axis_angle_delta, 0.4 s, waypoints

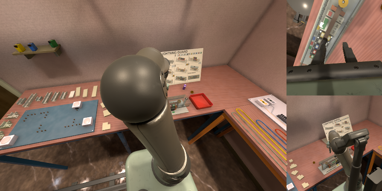R 401 -40 154, 0 0 -100, 83 55 0, 40. Base. Head -12 49. Camera 9 134 632, 65 -13 -75, -20 -98 0

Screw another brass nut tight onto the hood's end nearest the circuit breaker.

position: 3.2 4.6 -2.2; rotation: -0.01 0.01 1.00 25.0
base: 0.0 0.0 0.0
head: 0.1 0.0
